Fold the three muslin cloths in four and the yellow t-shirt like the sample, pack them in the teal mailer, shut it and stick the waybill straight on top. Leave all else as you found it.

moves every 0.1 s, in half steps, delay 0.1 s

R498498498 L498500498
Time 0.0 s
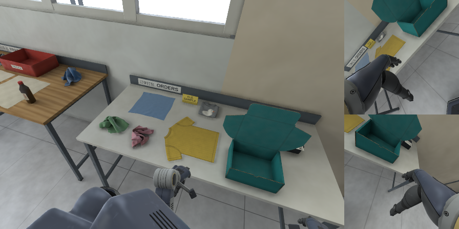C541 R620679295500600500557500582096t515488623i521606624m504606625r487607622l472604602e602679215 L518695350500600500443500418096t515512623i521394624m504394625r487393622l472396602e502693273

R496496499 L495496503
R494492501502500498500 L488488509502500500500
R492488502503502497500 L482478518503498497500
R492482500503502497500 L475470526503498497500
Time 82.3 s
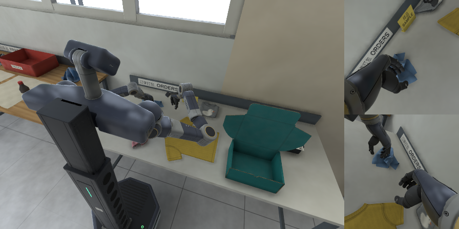C541 R511691493500600500464500593035t515522624i521571625m504572625r487572622l472574609e548665400 L463713514499600499435499424030t515476624i521431625m504431625r488430622l472428609e370682484

L500542498e497518486
L498532498
L498524498
L498518498
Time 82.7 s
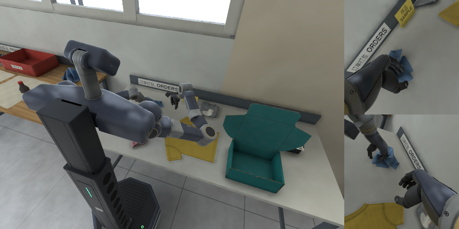C541 R511691493500600500464500593035t515522624i521571625m504572625r487572622l472574609e548665400 L463721514500600500436500423030t515476624i521431625m504431625r488430622l472428609e370687481

L498516498
L498514498
L498512498
L498508498
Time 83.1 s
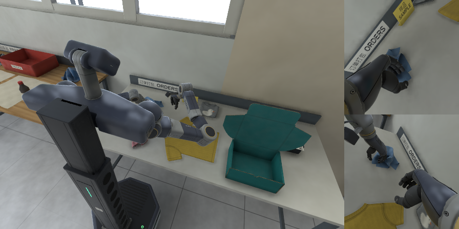C541 R511691493500600500464500593035t515522624i521571625m504572625r487572622l472574609e548665400 L463724514500600500436500423030t515476624i521431625m504431625r488430622l472428609e369688479

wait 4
Lm499499500
hold
R498498500
Li501499500
hold
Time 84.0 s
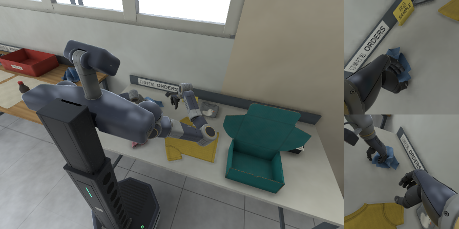C541 R511691493500600500464500593035t515522624i521571625m504572625r487572622l472574609e548665401 L463725514500600501436501423029t515476624i521431625m503431625r488430622l472428609e369688479

R498500498 Lt500497500i500503500m500503500r500504500l500504500
Lt500496500m500504500r500505500l500505500
Li500504500r500505500l500505500
Lt500496500i500504500m500504500r500505500l500506500
R498498498 Lt500497500i500504500m500504500r500505500l500505500
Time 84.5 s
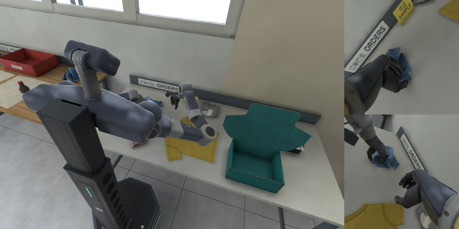C541 R511691493500600500464500593035t515522624i521571625m504572625r487572622l472574609e548665401 L463725514500600501436501423023t515473624i521434625m504434625r488435622l472432609e369688479

Lt500497500i500504500m500504500r500505500l500506500
Lt500497500i500504500m500504500r500505500l500506500
Lt500497500i500504500m500504500r500505500l500506500
Lt500496500i500504500m500504500r500505500l501506500
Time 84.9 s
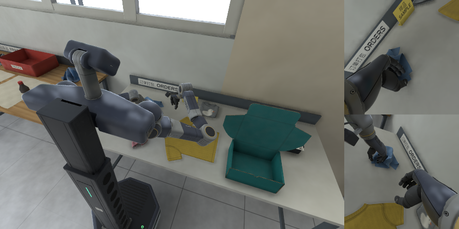C541 R511691493500600500464500593035t515522624i521571625m504572625r487572622l472574609e548665401 L463725514500600501436500423015t515469624i521439625m504439625r488441622l472439609e369688479

Lt500496500i500504500m500504500r500505500l501506500
Lt500496500i500504500m500504500r500506500l500506500
Lt499496500i500504500m500504500r500506500l500506500
Lt499496500i500504500m500504500r500506500
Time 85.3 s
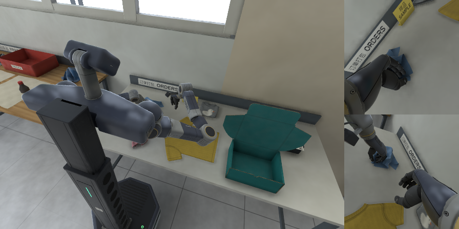C541 R511691493500600500464500593035t515522624i521571625m504572625r487572622l472574609e548665401 L463725514500600501436500423006t516465624i521444625m504444625r488448622l472447610e369688479

Lt499495500i500504500m500505500
Lt500495500i500504500m500505500
Lt500495500i500504500m501505500
Lt500494500i500505499m501505500
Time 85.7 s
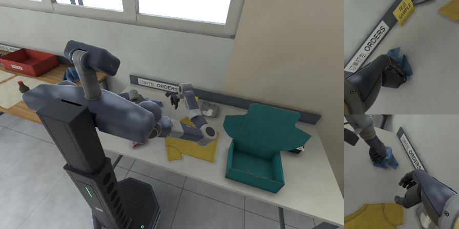C541 R511691493500600500464500593035t515522624i521571625m504572625r487572622l472574609e548665401 L463725514500600501436500423000t515461625i521447626m503448625r488452622l472451610e369688479

Lt500493500i500506499
Lt500490497m500502499
Lt501478491i499511496m500506497
Lt503465484i498517492m501511495
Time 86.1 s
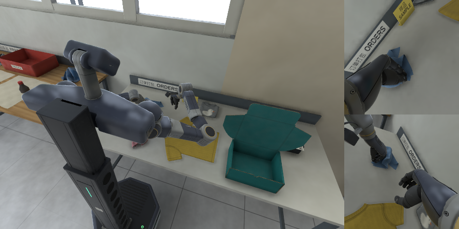C541 R511691493500600500464500593035t515522624i521571625m504572625r487572622l472574609e548665401 L463725514500600501436500423000t516460626i521452625m504450626r488453622l472451610e369688479

Lt504463483i497517491m501512494
hold
hold
hold
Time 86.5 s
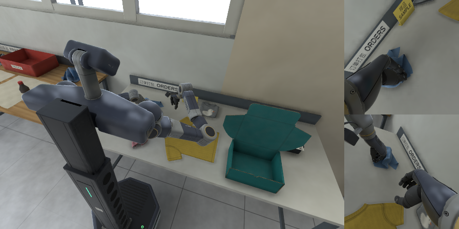C541 R511691493500600500464500593035t515522624i521571625m504572625r487572622l472574609e548665401 L463725514500600501436500423000t517458626i522451625m508450626r488453622l472451610e369688479

Li496518491
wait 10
L497494497
L495482497
L491466498
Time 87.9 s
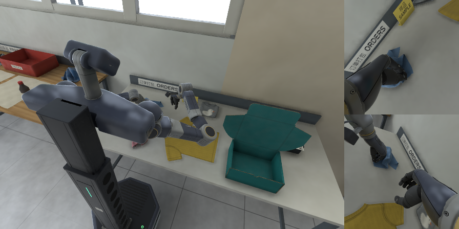C541 R511691493500600500464500593035t515522624i521571625m504572625r487572622l472574609e548665401 L463724514500600500436500423000t517458626i522450625m508450626r488453622l472451610e369688479

L485456497
L479460498500502500500i497519491e484484510
L473470500500504500500
L466478501500508500500
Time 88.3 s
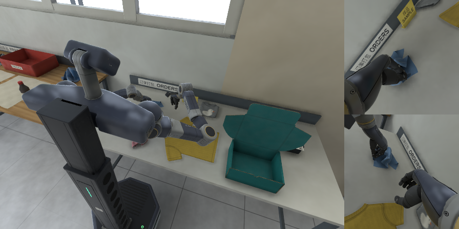C541 R511691493500600500464500593035t515522624i521571625m504572625r487572622l472574609e548665401 L458715514500600500435500424000t517458626i522450626m508450626r488453622l472451610e366685481

L460484503500510500500
L452486504500510498500
L444488506498510498500
L439490509498510500500e449496482
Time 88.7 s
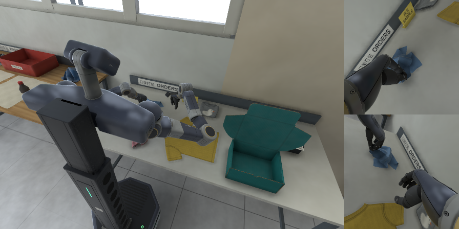C541 R511691493500600500464500593035t515522624i521571625m504572625r487572622l472574609e548665401 L450712515500600500430500428000t517458626i521450626m508450626r488453622l472451610e359686479

L435492510500510500500e448494479
L435494512500508500500e451496474
L439496511500506500500
L453498508500506500500
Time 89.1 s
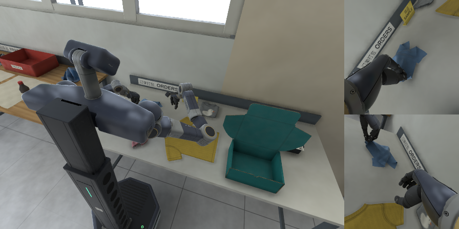C541 R511691493500600500464500593035t515522624i521571625m504572625r487572622l472574609e548665401 L434711518500600500425500433000t517458626i521450626m508450626r488453622l472451610e346685472

L466498505
L482498502
hold
hold
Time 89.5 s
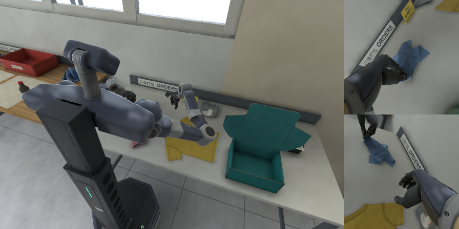C541 R511691493500600500464500593035t515522624i521571625m504572625r487572622l472574609e548665401 L430711519500600500424500435000t517458626i521450626m508450626r488453622l472451610e343685470

hold
hold
hold
hold
hold
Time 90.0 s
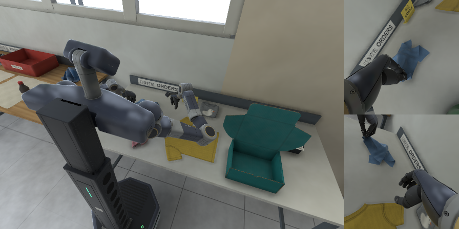C541 R511691493500600500464500593035t515522624i521571625m504572625r487572622l472574609e548665401 L430711519500600500424500435000t517458626i521450626m508450626r488453622l472451610e343685470

hold
hold
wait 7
R490502500i500499500r500497500l500497500 L498498498500504500500
R480506502500502500500t500508499i500495499m500498500 L496496499500508500500
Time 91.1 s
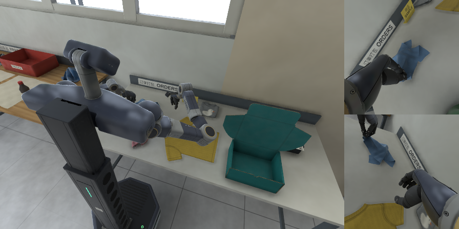C541 R511691493500600500464500593035t515522624i521571625m504572625r487572622l472574609e548665401 L430711519500600500424500435000t517458626i521450626m508450626r488453622l472451610e343685470

R471510506500504500500t500503500i500497500m500497500 L494496501500512500500
R461512509500504500500t500508499i500496499 L492494502500516500500
R451516511500506498500t501516496i500491498m500495499 L492492502500518500500
R447518512502506498500t500502500i500499500m500499500e490506531 L494492501500518500500
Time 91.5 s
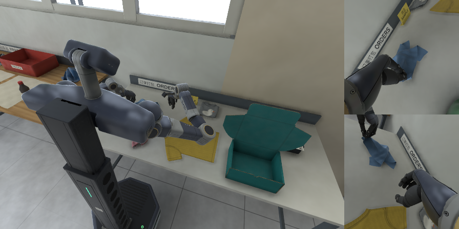C541 R505693495500600500467500594027t515527624i521568625m504569625r487569622l472571609e547666404 L429710519500600500419500442000t517458626i521450626m508450626r488453622l472451610e342684470

R446520514502506500500t499494501i500503501e489504533 L494494499500518500500
R446522514500506502500e485506536 L494494499500516500500
R446522514500506500500 L494494499500512500500
R446520516500506500500 L496496499500510498500
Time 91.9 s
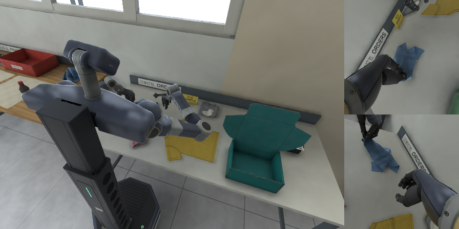C541 R492699498500600500472500596027t515527624i521568625m504568625r487569622l472571609e543668413 L428709520500600500411499454000t517457626i521450626m508450626r488453622l472451610e341682471

R446520516500506500500
R448522515502506500500 L500498498
R448524515502506500500 Lm498508496
R448522515500506500500e476506540
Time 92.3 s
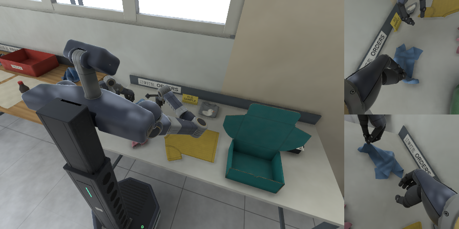C541 R482703502500600500476500597028t514526624i521568625m504568625r487569622l472571609e540670420 L427708520500600499410500457000t515455625i521450626m507454625r488453622l472451610e341682471

R442522517500506500500e471504545
R439520522502506500500e463508547 Lt499501499i500500499m496496500r500497500l500497500
R440522523500506500500e459510546
R445524522500506500500e460508542 Li499501499
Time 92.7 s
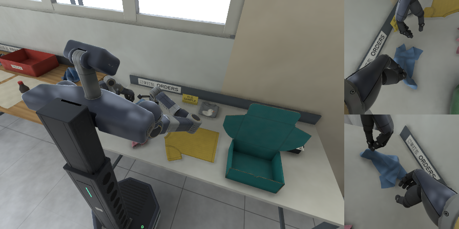C541 R468709507500600500481500598028t514526624i521568625m504568625r487569622l472571609e531672432 L427708520500600499410500457000t516457625i522448626m506453625r488451622l472449609e341682471

R460526515502506500500e469510527 Lt501486494i499509497m500500499
R477532507502506502500e480514511 Lt501484494i499510497m500502499
R490538502 L502498498t501493498i499505499m500501500
R498540500500500500500 Lt501497499i499504498m500500501
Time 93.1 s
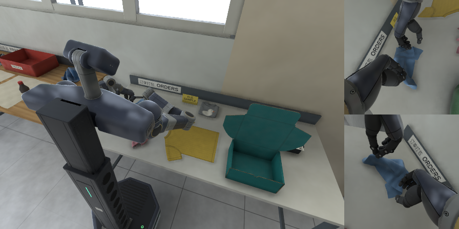C541 R460716511500600500485500599028t514526624i521568625m504568625r487569622l472571609e526675435 L427708520500600499410500457000t515455624i522448626m504451625r488450622l472448610e341682471

R502534498 Lt500499499i499502499
R502528498 Lt500499499m500499500
R500520498 Lm500499500
R500516498
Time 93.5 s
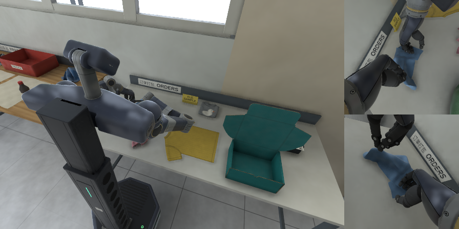C541 R460723511500600500485500599028t514526624i521568625m504568625r487569622l472571609e524678434 L427708520500600499410500457000t514459624i521451625m504451625r488450622l472448610e341682471

R502514498
R502514498 Lt501495499i501499500
hold
Lt501496499
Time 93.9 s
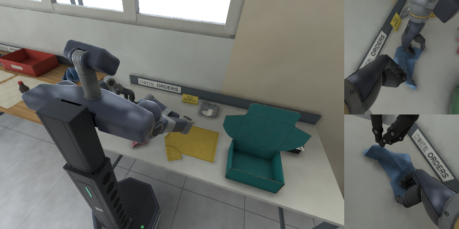C541 R460725511500600500485500599028t514526624i521568625m504568625r487569622l472571609e524679433 L427708520500600499410500457000t513460625i521451625m504450625r488450622l472448610e341682471

Lt501497499i500498501
hold
hold
Ri501501500 Lt501496499m500501500
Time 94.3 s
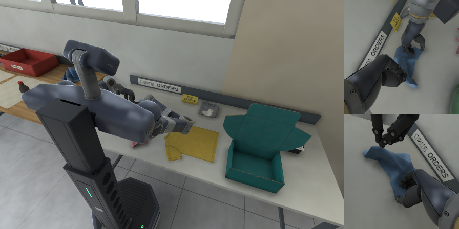C541 R460725511500600500485500599028t514526624i521568625m504568625r487569622l472571609e524679433 L427708520500600499410500457000t514459624i522449626m504450625r488450622l472448610e341682471

Rt501501500i501499500m500499500r500498500l500498500 Li500501499
Rt501504500i500496500m500496500r500495500l500495500
hold
Ri500496500m500496500r500495500l500495500 Lt501498499i500499500m500500499
Rt500503500i500496500m500496500r500495500l500495500 Li500498500
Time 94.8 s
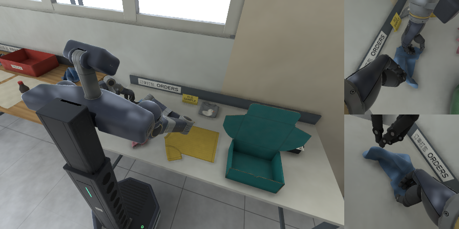C541 R460726511500600501485500599021t515529624i521565625m504564625r487565622l472566609e524679433 L427708520500600499410500457000t514459625i522451625m504450626r488450622l472448610e341682471

Rt500503500i500496500m500496500r500495500l500495500
Ri500496500m500496500r500495500l500495500 Lt501496499i500499500
Rt500503500i500496500m500496500r500495500l500495500 Lt501495498m500501500
Rt500503500i500496500m500496500r500495500l500495500
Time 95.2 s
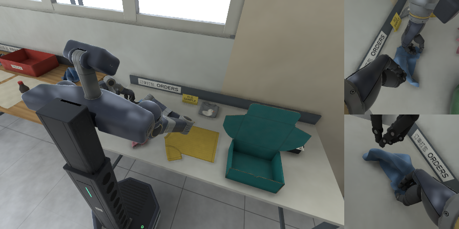C541 R460726511500600500485500599014t515531624i521560625m504560625r487559622l472560609e524679433 L427708520500600499410500457000t514460624i521451625m504450625r488450622l472448610e341682471

Rt500504500i500496500m500496500r500494500l500495500
Rt500504500i500496500m500496500r500494500l500495500
Rt499504500i500496500m500496500r500494500l501495500
Rt499504500i500496500m500496500r500494500l501495500
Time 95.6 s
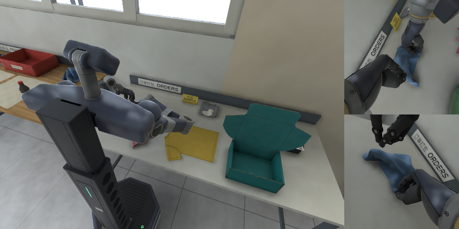C541 R460726511500600500485500599005t516535624i521555625m504555625r487552622l472554609e524679433 L427708520500600499410500457000t514459624i521451625m504450625r488450622l472448610e341682471

Rt499504500i500496500m500496500l501495500
Rt500505500i500496500m500496500l500497500 Li501499500
Rt500505500i500496500m500496500
Rt500505500i500496499m500495500
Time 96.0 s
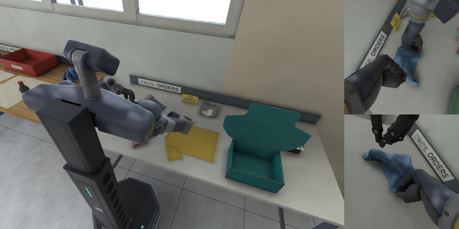C541 R460725511500600500485500599000t515540625i521550625m504550625r487547622l472549609e524679433 L427708520500600499410500457000t514459624i522451625m504450625r488450622l472448610e341682471

Rt500506500i500496499 Li500498500
Rt500507500 Li500498500
Rt500507499i500497499m500499500 Lt500496499
R502506498t502516494i499491497m500496498
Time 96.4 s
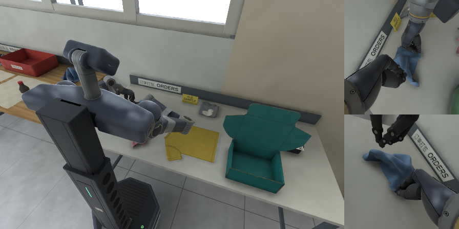C541 R460725511500600500485500599000t514541626i521551626m504547626r487547622l472549609e524679433 L427708519500600499410500457000t514459624i522451625m504450625r488450622l472448610e341682471

Rt503529488i498484493m501493496
Rt505535483i497481491m501491495
Rt505534484
hold
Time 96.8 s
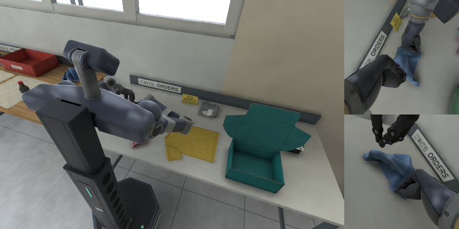C541 R460725511500600500485500599000t513547624i521550625m503546625r487547622l472549609e524679433 L427708520500600499410500457000t513459624i522451625m504450625r488450622l472448610e341682471

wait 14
Li501497501
hold
Lt501497498i501498500
Lt500497499i500499500
Lt500497499
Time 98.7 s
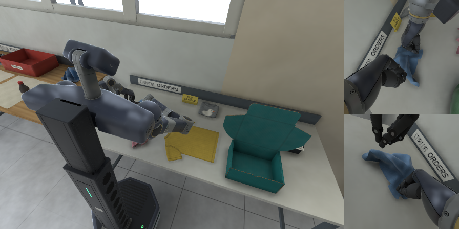C541 R460726511500600500485500599000t513548624i522549625m502546625r487547622l472549609e524679433 L427708520500600499410500457000t514459624i522450625m504450625r488450622l472448610e341682471

Lt500496499
R501500496 L500496498i500498500
R503492493 L500492498502498502500
R508480492 L500486498502496502500
R512464491e514484499 L502480498500494500500e498486511
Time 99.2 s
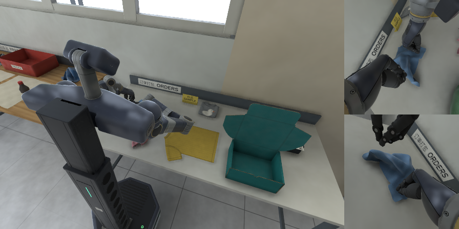C541 R461725510500600500485500599000t513548624i522549625m502547625r487547622l472549609e524679433 L427707520500600500410500456000t513459624i522451625m504450625r488450622l472448610e341681471

R516454488e518478500 L502472498500490500500
R517448486e520476498 L502468498500490500500
R522446487e520476498 L500466498500490500500
R522444489t502495501i499501500m502504500r500504500l500504500e520476498 L500466498500488500500
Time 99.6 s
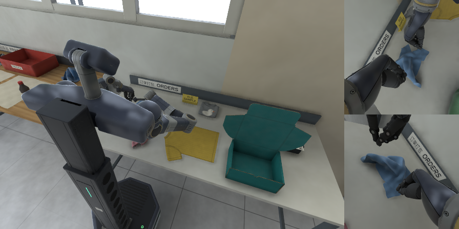C541 R465713508500600500485500599000t513549624i522549625m502547625r487547622l472549609e529674432 L427700520500600500414500449000t513459624i522451625m504450625r488450622l472448610e340678474

R524446489500502500500t501494500m501504500e518478496 L502466498500488500500
R526446488i500501500e518476496 L502466500500490500500
R526446488500502500500e518476496 L502466500500490500500
R528448490500502500500t500501499i500497499e516476497 L502466500500488500500
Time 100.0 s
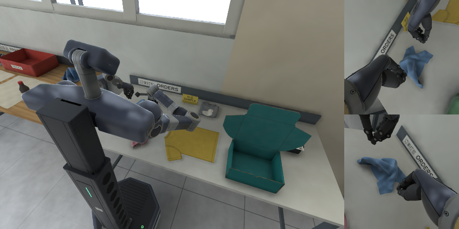C541 R470701506500600500486500599000t514544624i522552626m503549625r487551622l472553609e534669431 L428693520500600500419500442000t513459624i522451625m504450625r488450622l472448610e341674477

R528448490500504500500t500503499m500501501e517476494 L502466502500488500500
R530446489e517474494 L504466501500490500500
R530448489 L504466501500490500500
R533448491500502500500t500502499 L504466501500488500500
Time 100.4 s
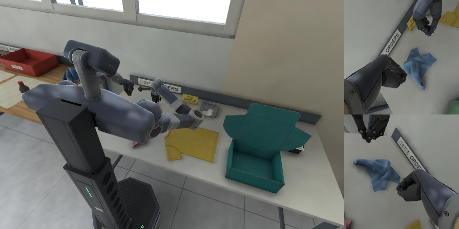C541 R477690504500600500488500599000t514544623i523552626m503550626r487551622l472553609e538663429 L428686521500600500424500435000t513459624i522451625m504450625r488450622l472448610e342670481

R533452491 L504468501500490502500
R529458492500502500500 L502472502500492502500
R523464493 L502476502500492500500
R517474494498502500500 L502482502500494500500
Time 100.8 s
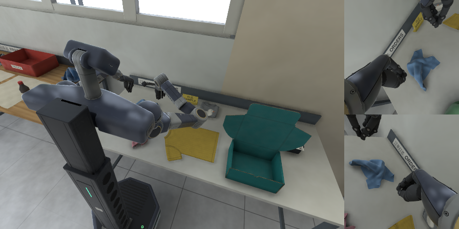C541 R483681503500600501489499599000t514544623i523552626m503550625r487551622l472553609e540660427 L429680521500600500428500430000t513459624i522451625m504450625r488450622l472448610e344666484

R511484495 L502488500500496500500
R505492497
hold
hold
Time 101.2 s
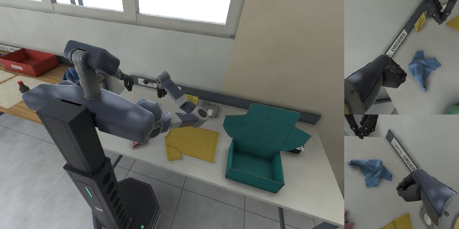C541 R485678502500600500490500600000t514544623i523552626m503550625r487551622l472553609e541658427 L430678521500600500430500429000t513459624i522451625m504450625r488450622l472448610e345665485

Rm500499499
hold
hold
hold
hold
hold
Rt500502499
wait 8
R492502500502496500500t500500499i501500500m500502501r500501500l500501500 L498500498500504500500t501498499i501493502m500499500r500498500l500498500
R484504501502492500500t500491501i501509502m499508501r500508500l499507501e495496507 L495500497502510500500t500507500i501489502m500490501r499490501l500493500
R476508503500488498500t500480501i501518501m500517501r500517501l499514501 L495500495502514500500t500519501i502478502m500484501r500484501l499481500
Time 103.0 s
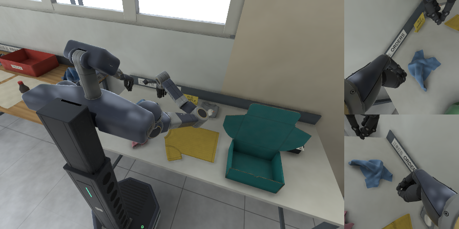C541 R483679502500600500487500599000t514543623i523553626m503552625r487553622l472555610e540658427 L429679521500600500427500431000t514459623i522448626m504448625r487447622l472446610e344665484

R468510505502486498500t500477501i499520500m500518501r500520501l500517500 L494502493502518500500t500523501i501476500m500482501r500481500l500483500
R462516506502482498500i499515500m501512499r500513499 L492508493502522500500i499482498m500489499l500484500
R460520507502478500500i498508499m501509500r500508499l501508499 L492510492504526501500t501508499m500490499r500492499l501491499
R461522509502478500500l501506499 L492514492504528501500r500495499e487508488
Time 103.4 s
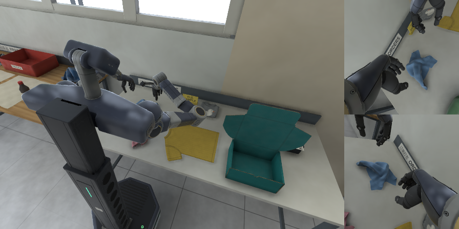C541 R476683504502600501474499597036t514521624i522573627m504569625r487571622l472571610e538660431 L428680520500600502417501444038t514481624i522425626m504431625r487429622l472426610e342667482

R462522506502478498500m500504500 L492516492504528501500t501500500i499500500m500495500
R464524506502478498500t501500501 L492520493504528499500l500499500
R466526505502476500500t501501501i500499500 L494522493504526499500r500499500
R468528505502476500500e490508508 L494524493502526502500
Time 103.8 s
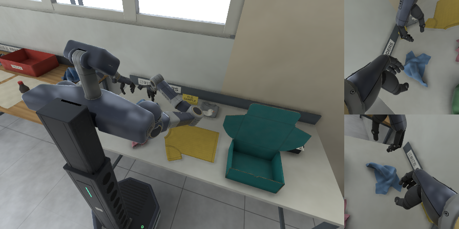C541 R468688506503600502457499590039t515520624i521574626m504573625r487574622l473575609e535663434 L426685519500600506407502463041t514481624i521425626m504426625r487426621l472423609e340671479

R470528504502478498500i500499499 L494526493502528502500i500501499
R474530504502478498500 L494528493504528501500
R476532503502478500500 L494530493504526499500
R478532503502478500500 L497532495504526499500
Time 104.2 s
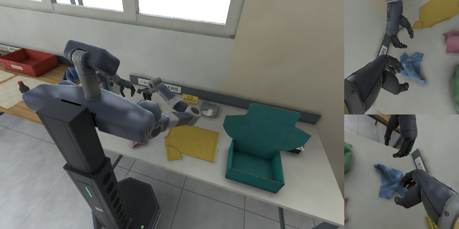C541 R462695508504600504442499582037t515521625i521573625m504573625r487574622l473576609e532665435 L425691518501600508402502483040t514481624i521426625m504426625r487425621l472423609e339674476

R480532502502478498500 L497534495504528501500
R482534502502478498500 L497536495504528501500e501506496
R484536501502478500500 L497536495502526502500e503506495
R488536501502478500500 L497536497502526502500e507510496
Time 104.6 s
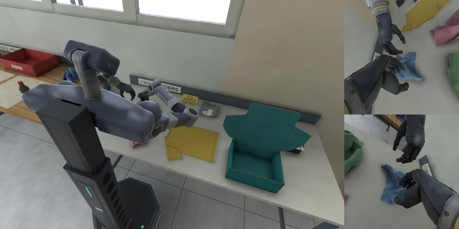C541 R458702509504600505431500572038t515521625i521573625m504573625r487574622l473576609e530667436 L424698518502599510400502501040t514481624i521426625m504426625r487425621l472423609e339676475

R492536500502478498500 L499538494504528501500e508512498
R494536499502478498500 L499540496504528501500e508512498
R494536499502478500500 L499540496504526499500e510510500
R496538499502484500500 L499540496502524502500
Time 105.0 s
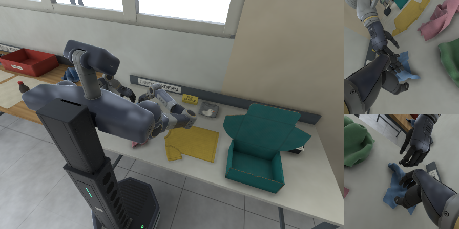C541 R456711509505600507418500558038t515521625i521573625m504573625r487574622l473576609e528671436 L424708518504599512403501524040t514481624i521426625m504426625r487425621l472423609e341679474

R499540496500490498500 L500542498502520502500
R502538498500494500500 L500542498
R502536498 L500542498
R502528498 L500534498
